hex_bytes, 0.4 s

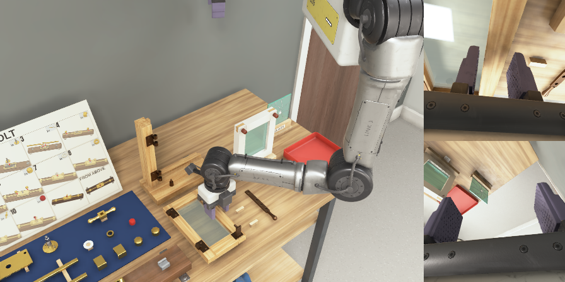R 12 540 1274, 0 100 0, -12 0 99, 94. L 12 928 782, 0 100 0, 80 0 61, 38. Camera 977, 0 65 76, 100 0 0

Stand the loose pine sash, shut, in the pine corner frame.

8008008008008008000008067FF837800800800FFF
